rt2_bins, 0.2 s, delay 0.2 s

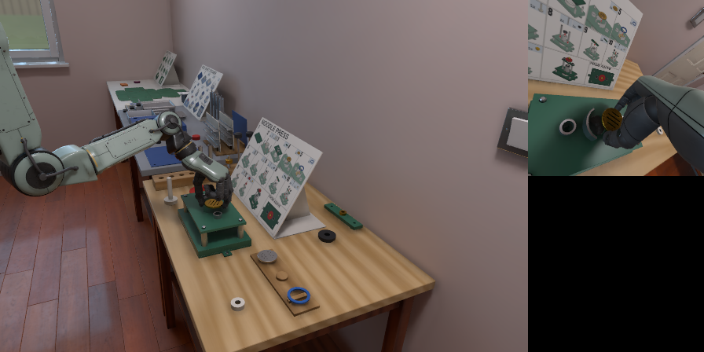R 564 -1 874, 0 0 -100, 67 -74 0, 33, tips 19 19 149, 19 90 150, 8 52 90, -13 49 79. Base. Camera 80 -871 1397, 56 72 -40, 80 -60 3

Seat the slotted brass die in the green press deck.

0 128 128 128 128 128 128 219 128 132 127 128 124 127 128 128 126 128 128 126 128 128 128
